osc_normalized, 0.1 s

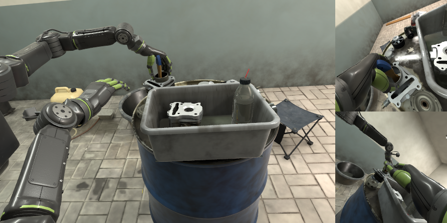R 345 233 210, 17 60 -79, 17 77 62, 14, tips 68 87 86, 29 112 119, 6 120 126, -19 113 120, -42 96 104. L 470 567 146, 13 -14 -98, -87 -48 -5, 54, tips 15 -11 125, 21 -80 126, 3 -80 126, -12 -73 122, -28 -75 109. Camera 571 -315 549, -8 83 -56, 100 5 -8

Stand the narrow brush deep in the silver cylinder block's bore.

[0.000, 0.000, 0.000, 0.000, 0.000, 0.000, 0.71, 0.000, 0.000, 0.000, 0.000, 0.000, 0.000, 0.000, 0.000, 0.000, 0.000, 0.000, 0.000, 0.000, 0.000, 0.000, 0.060, 0.007, -0.001, 0.000, -0.002, 0.025, 0.20, 0.000, 0.000, 0.000, 0.000, 0.000, 0.000, 0.000, 0.000, 0.000, 0.000, 0.000, 0.000, 0.000, 0.000, 0.000]
